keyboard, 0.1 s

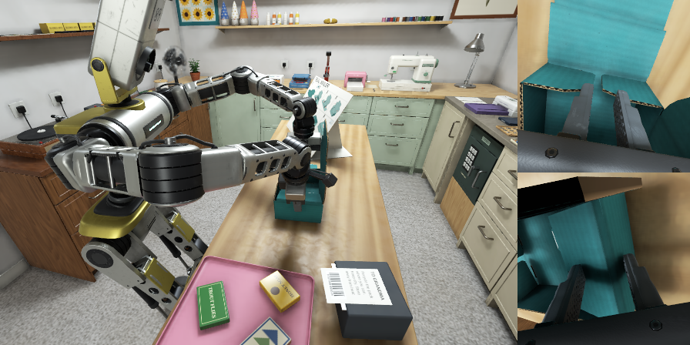R 104 445 595, 15 91 38, -16 40 -90, 42. L 145 445 791, 4 100 -1, 98 -4 -18, 23. Base. Camera 514, -1 51 86, 100 2 0

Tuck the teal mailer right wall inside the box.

R> d6 f5 s1 k5 e2 l5 x3 L> z3
